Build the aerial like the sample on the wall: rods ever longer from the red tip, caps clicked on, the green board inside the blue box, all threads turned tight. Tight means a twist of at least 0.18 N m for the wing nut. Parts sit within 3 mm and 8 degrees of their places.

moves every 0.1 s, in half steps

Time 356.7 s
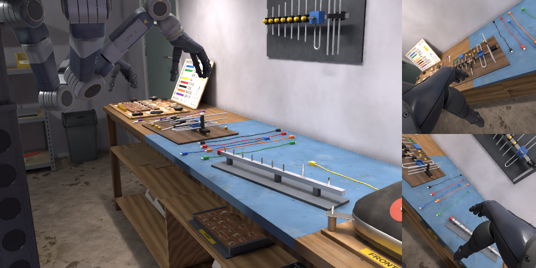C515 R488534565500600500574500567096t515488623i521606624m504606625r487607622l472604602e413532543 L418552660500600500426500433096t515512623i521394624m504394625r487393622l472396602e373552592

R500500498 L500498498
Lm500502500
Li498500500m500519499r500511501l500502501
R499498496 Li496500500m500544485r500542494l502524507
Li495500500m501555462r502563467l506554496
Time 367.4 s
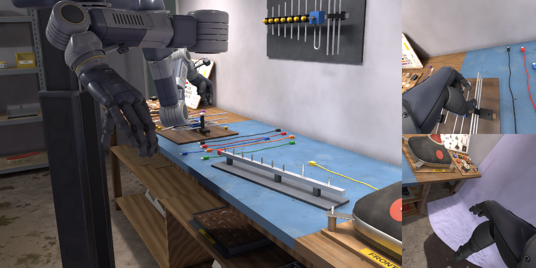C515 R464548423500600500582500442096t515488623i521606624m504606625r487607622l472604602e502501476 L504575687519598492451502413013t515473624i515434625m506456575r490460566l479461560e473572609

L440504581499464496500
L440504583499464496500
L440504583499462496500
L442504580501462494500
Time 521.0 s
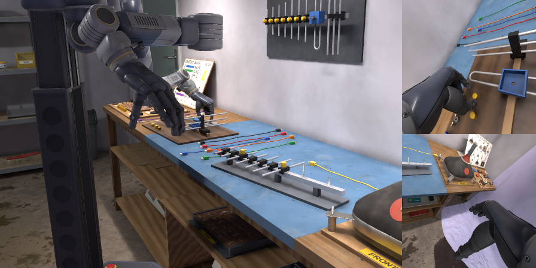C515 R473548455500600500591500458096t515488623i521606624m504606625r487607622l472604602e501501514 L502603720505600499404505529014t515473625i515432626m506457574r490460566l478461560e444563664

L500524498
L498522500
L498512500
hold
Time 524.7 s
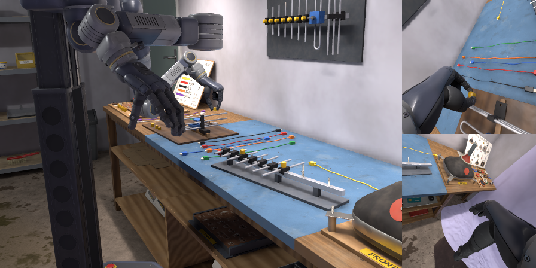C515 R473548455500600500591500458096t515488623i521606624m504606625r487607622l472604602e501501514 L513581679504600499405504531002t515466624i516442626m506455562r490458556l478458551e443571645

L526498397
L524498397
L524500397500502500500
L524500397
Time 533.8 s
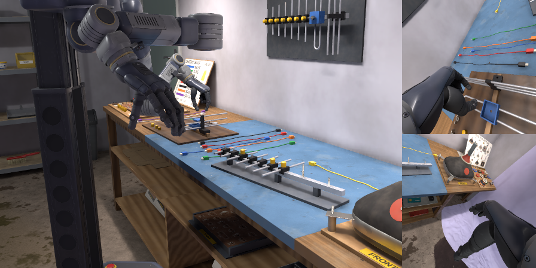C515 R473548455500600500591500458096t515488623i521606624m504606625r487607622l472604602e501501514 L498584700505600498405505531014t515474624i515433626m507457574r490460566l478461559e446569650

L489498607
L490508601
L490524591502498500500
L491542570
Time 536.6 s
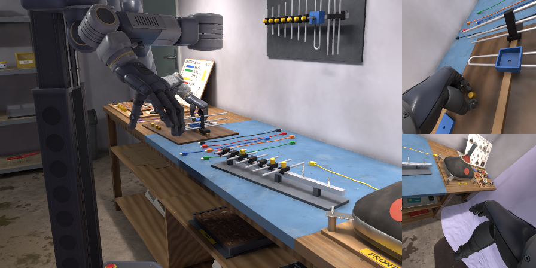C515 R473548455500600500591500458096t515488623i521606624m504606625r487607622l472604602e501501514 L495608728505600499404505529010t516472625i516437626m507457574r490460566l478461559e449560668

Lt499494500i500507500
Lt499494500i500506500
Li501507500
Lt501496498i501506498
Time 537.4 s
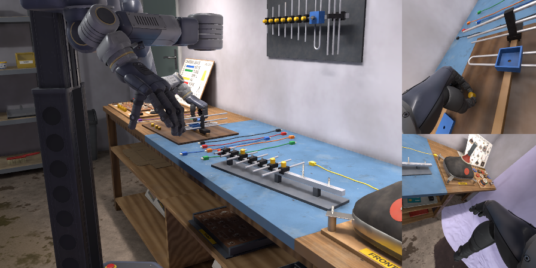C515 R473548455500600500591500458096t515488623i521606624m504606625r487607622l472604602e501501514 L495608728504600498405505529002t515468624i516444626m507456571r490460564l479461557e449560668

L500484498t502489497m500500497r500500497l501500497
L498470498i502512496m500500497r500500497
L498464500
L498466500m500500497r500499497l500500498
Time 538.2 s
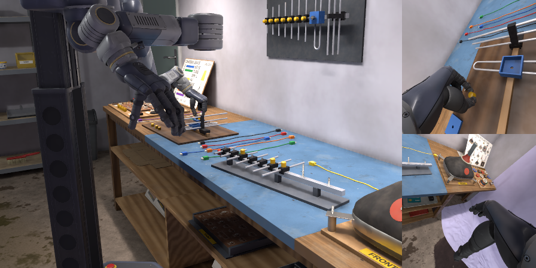C515 R473548455500600500591500458096t515488623i521606624m504606625r487607622l472604602e501501514 L495600728505600499404505529002t515467624i517443626m507456564r490459557l479460552e449560668

L500494500
L500472498m500499499r499499499l500499499
L499446494
L503428481
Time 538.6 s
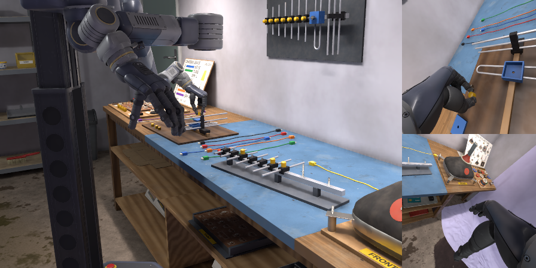C515 R473548455500600500591500458096t515488623i521606624m504606625r487607622l472604602e501501514 L496593727505600499404505529003t515467624i517443626m507455563r490458556l478459551e449559669

L508422464
L514438437
L519460416500502500500e495528456
L523480403
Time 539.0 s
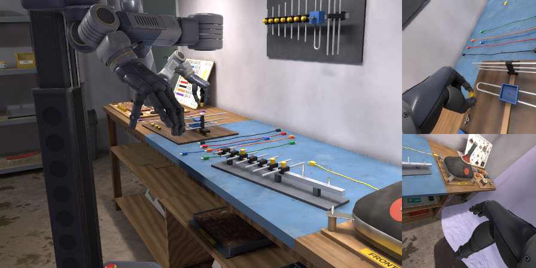C515 R473548455500600500591500458096t515488623i521606624m504606625r487607622l472604602e501501514 L499581713505600500405504530003t515467624i517443626m507455563r490458556l478459551e450563663

L524492397498502498500
L526500395498502498500
L526500397
L524500399500502500500
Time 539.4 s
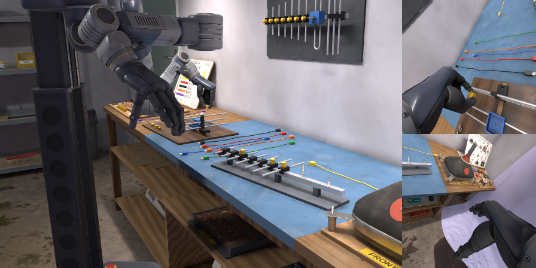C515 R473548455500600500591500458096t515488623i521606624m504606625r487607622l472604602e501501514 L505581690505600499405505531003t515467624i517443626m507455563r490458556l478459551e447570648

L524500397500504500500
L526500397t503489497r500499499l500499500
L526498397498502498500
L524498397
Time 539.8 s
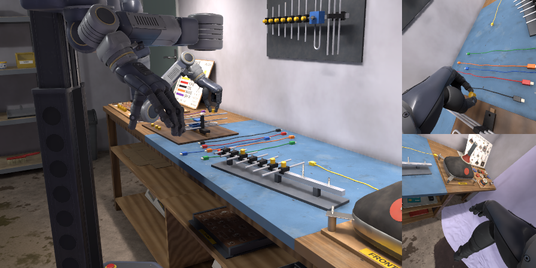C515 R473548455500600500591500458096t515488623i521606624m504606625r487607622l472604602e501501514 L511581667505600499406505533003t516468624i517444626m507455563r490457556l478458551e443573636

L524500399500502498500
L524500399
L526500397498502498500
L526500397498502498500
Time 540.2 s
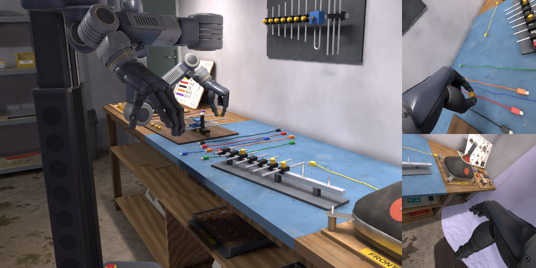C515 R473548455500600500591500458096t515488623i521606624m504606625r487607622l472604602e501501514 L517581645506600498406506534003t517468624i517444626m507455563r490457556l478458551e436574628

L524498399500502498500
L524498399
L524500399500502498500
L524500399
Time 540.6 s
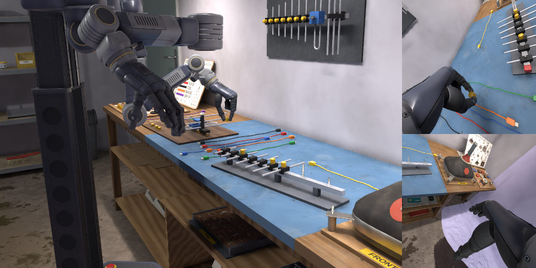C515 R473548455500600500591500458096t515488623i521606624m504606625r487607622l472604602e501501514 L523581622506600499407506535003t517468624i517444626m507455563r490457556l478458551e433574626

L526498399500502500500
L526498399500504500500
L526500399
L524500397498502498500
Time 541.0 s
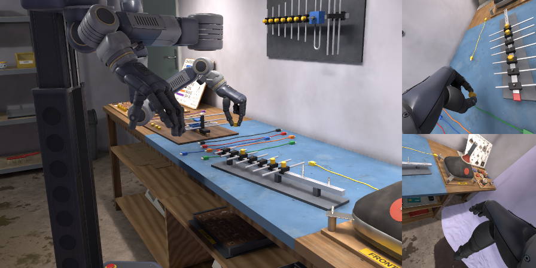C515 R473548455500600500591500458096t515488623i521606624m504606625r487607622l472604602e501501514 L529581600506600499407506537003t517468624i517444626m507455563r490457556l478458551e440574630

L524498397e559494517
L524498399500502498500e569490513
L525498401500502498500e575484502
L524498399e578480492
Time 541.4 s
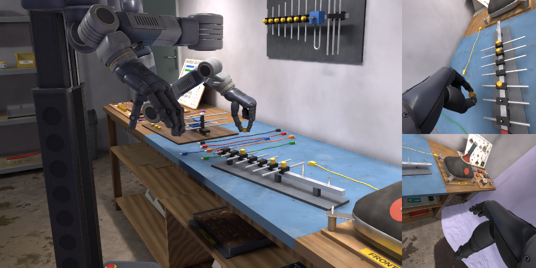C515 R473548455500600500591500458096t515488623i521606624m504606625r487607622l472604602e501501514 L535581577507600499408507538003t517468624i517444626m507455563r490457556l478458551e454571632

L524498399498502498500
L526498399
L525500401500502498500
L524510407
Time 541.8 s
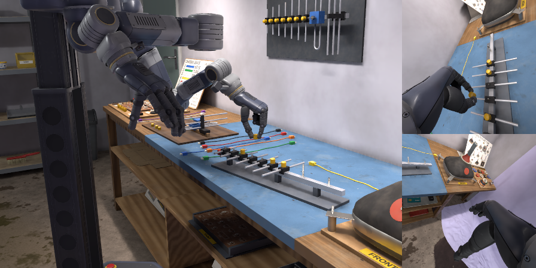C515 R473548455500600500591500458096t515488623i521606624m504606625r487607622l472604602e501501514 L541581555508600499408507539003t517468624i517444626m507455563r490457556l478458551e471565626

L519522418498502498500
L512536447
L505544479
L500532498
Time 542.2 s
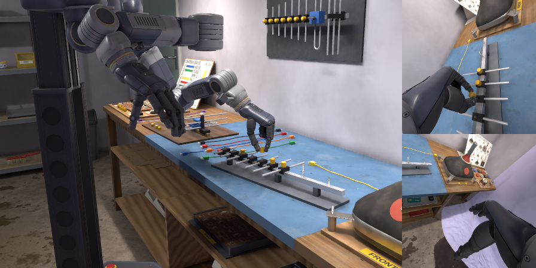C515 R473548454500600500591500458096t515488623i521606624m504606625r487607622l472604602e501501514 L544589545508600499409508540003t517468624i517444626m507455563r490457556l478458551e476562620

hold
hold
hold
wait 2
L499498504
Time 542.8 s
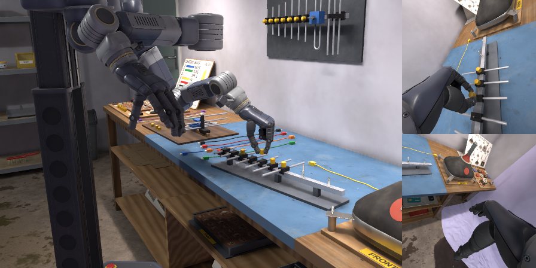C515 R473548454500600500591500458096t515488623i521606624m504606625r487607622l472604602e501501514 L544590545508600498409508540003t517468624i517444626m507455563r490457556l478458551e475563621

hold
hold
hold
L498506502502500498500
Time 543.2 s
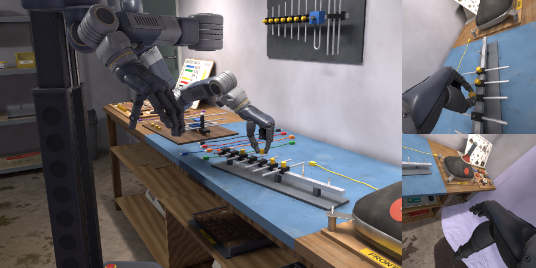C515 R473548455500600500591500458096t515488623i521606624m504606625r487607622l472604602e501501514 L544590545508600498409508540003t517468624i517444626m507455563r490457556l478458551e475563621

L499514504501500496500
L498514502501500496500
L498510502
L498510502
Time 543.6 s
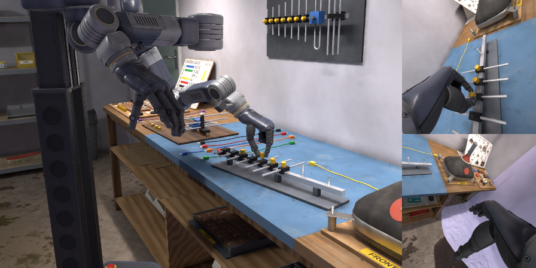C515 R473548455500600500591500458096t515488623i521606624m504606625r487607622l472604602e501501514 L544593545510599499409510540003t517468624i517444626m507455563r490457556l478458551e473564621

L498512502
hold
hold
hold
Lt501494499i500506498
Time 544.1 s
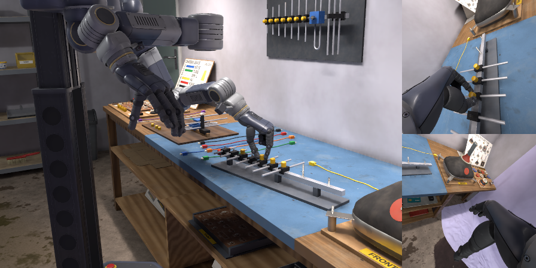C515 R473548455500600500591500458096t515488623i521606624m504606625r487607622l472604602e501501514 L544594545510599499409510540003t517468624i517444626m507455563r490457556l478458551e473564621

Lt501500500i500501500
Lt500501500i500498500
Lt500502500i500497500
Lt500503500i500496500
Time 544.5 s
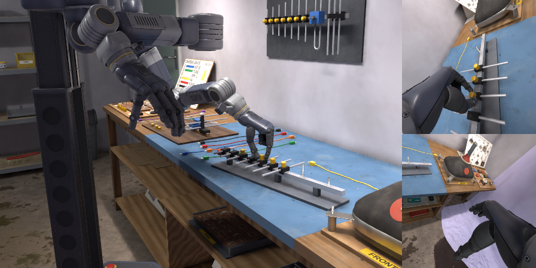C515 R473548455500600500591500458096t515488623i521606624m504606625r487607622l472604602e501501514 L544594545510599499409510540006t517470625i517441626m507455563r490457556l478458551e473564621

Lt499507500i499490500m500500502r500501502l500501501
Lt499505500i499492500m500500504r500503503l500500503
Lt499501499i499495499m500501504r500502506l500501504
Lt499499500m500502508r500501504l501503504
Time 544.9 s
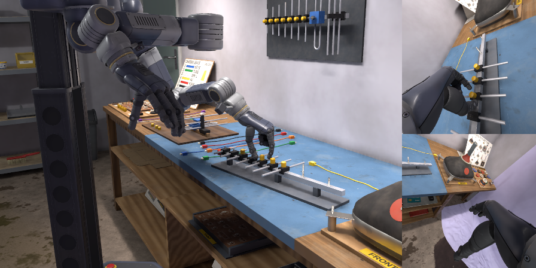C515 R473548455500600500591500458096t515488623i521606624m504606625r487607622l472604602e501501514 L544594545510599499409510540015t516475624i516433626m507456566r490460559l478459554e473564621

Lm500502505l501502505
L497486505m500501504r500500502
L491462509498502500500m499500502r500500502
L472456527498504500500r500500502l501500502
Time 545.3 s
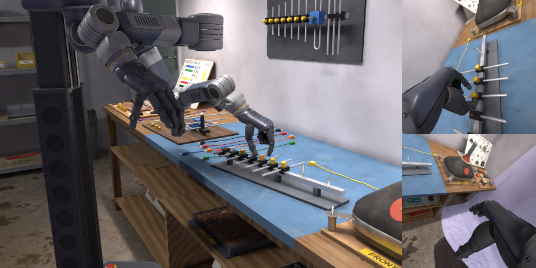C515 R473548454500600500591500458096t515488623i521606624m504606625r487607622l472604602e501501514 L543591546510599499409510541014t515474625i516432625m507458572r490460563l478461558e473564622

L446472553496510503500m500499502r500500502
L427488573495514505500r500500502
L420496580493514505500r500500502
L418500580493514505500
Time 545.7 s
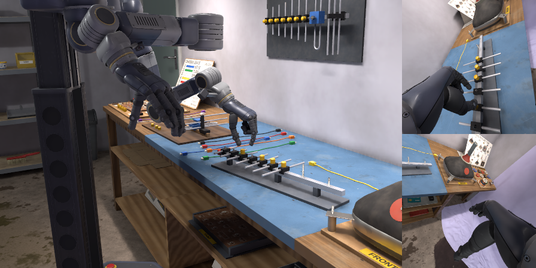C515 R473548455500600500591500458096t515488623i521606624m504606625r487607622l472604602e501501513 L529587560508600494413510548014t515474625i516432625m507457574r490460565l479461560e456571629

L417500578495514505500
L417500578495516507500
L420500580495516507500
L420500580495516505500
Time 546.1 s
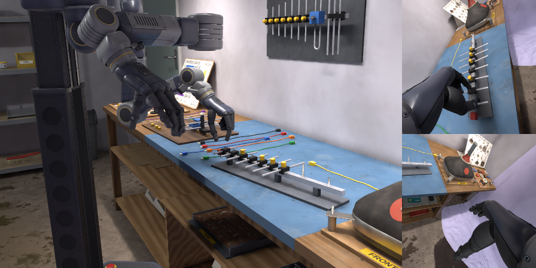C515 R473548455500600500591500458096t515488623i521606624m504606625r487607622l472604602e501501514 L512586576503599488418509556014t515474625i516432625m507457574r490460566l479461560e427573627

L418502580495516507500
L420502582495514507500
L422502583495514507500e437472447
L427502587495516509500e464478451
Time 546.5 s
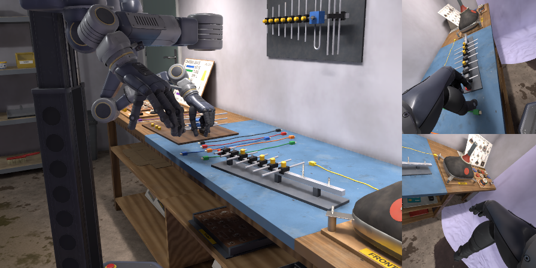C515 R473548455500600500591500458096t515488623i521606624m504606625r487607622l472604602e501501514 L494587594498599484424509564014t515474625i516432625m507457574r490460566l479461560e407567617

L429502590495516509500e490488461
L432502592495516509500
L436502593495518509500
L449500583495516507500
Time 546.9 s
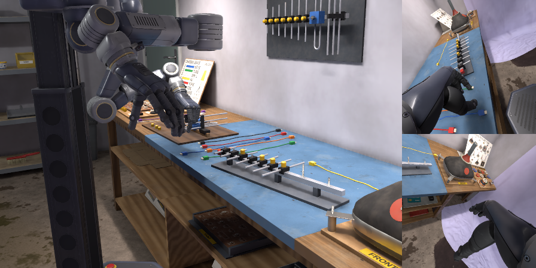C515 R473548455500600500591500458096t515488623i521606624m504606625r487607622l472604602e501501514 L480587613491598481432507573014t515474625i516432625m507457574r490460566l479461560e408566610

L465500560497510505500
L474502543499506504500e521510517
L477502536499506506500e502508536
L479500536499506504500e488504553
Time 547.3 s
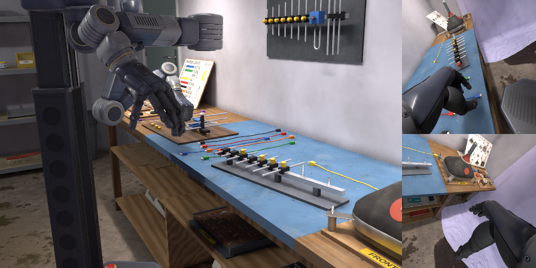C515 R473548455500600500591501458096t515488623i521606624m504606625r487607622l472604602e501501514 L473587623487597480436507577014t515474625i516432625m507457574r490460566l479461560e412568613

L479500536498506502500e481500558
L480502540499506504500e478496564
L479500546499508504500e479492568
L479500548499508504500e478490566
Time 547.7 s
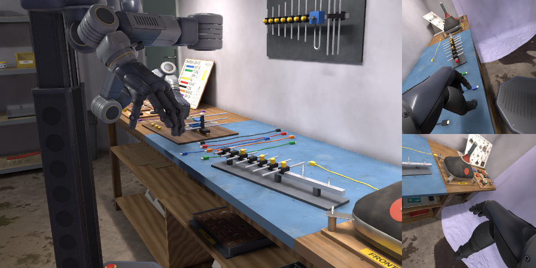C515 R473548455500600500591500458096t515488623i521606624m504606625r487607622l472604602e501501514 L469587632483596479440507580014t515474625i516432625m507457574r490460566l479461560e407568627

L479500548499506504500e480488562
L475502559499508504500e478480575
L467502582497514505500e469464600
L466500601497516507500e467444623
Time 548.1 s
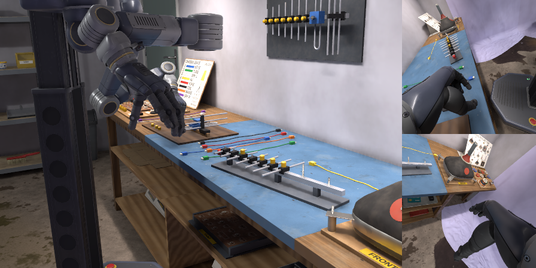C515 R473548455500600501591501458096t515488623i521606624m504606625r487607622l472604602e501501514 L463587645478595478446506584014t515474625i516432625m507457574r490460566l479461560e401563644

L469500608497516507500e470426628
L473500610497514507500e480412625
L475500609497514509500e494408614
L477500607499516508500e515426591
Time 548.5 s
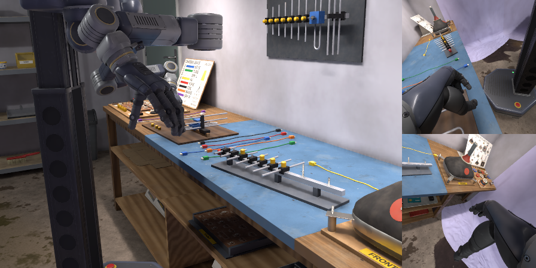C515 R473548455500600500591500458096t515488623i521606624m504606625r487607622l472604602e501501514 L457587669470593479455506589014t515474625i516432625m507457574r490460566l479461560e397545671

L477500607499516506500e531446570
L475500607499516508500
L475502607499514508500e546450559
L476504601499514508500e550446557
